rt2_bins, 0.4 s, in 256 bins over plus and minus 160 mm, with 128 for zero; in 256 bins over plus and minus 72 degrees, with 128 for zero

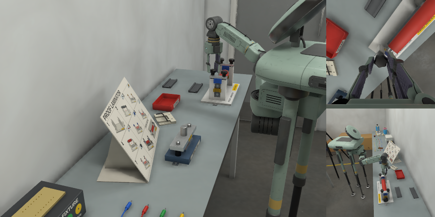R 698 -370 190, 0 0 -100, -53 -85 0, 34. Base. Camera -208 1134 735, 59 -70 -41, -77 -64 -3

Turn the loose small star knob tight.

0 128 128 128 128 128 39 204 128 128 128
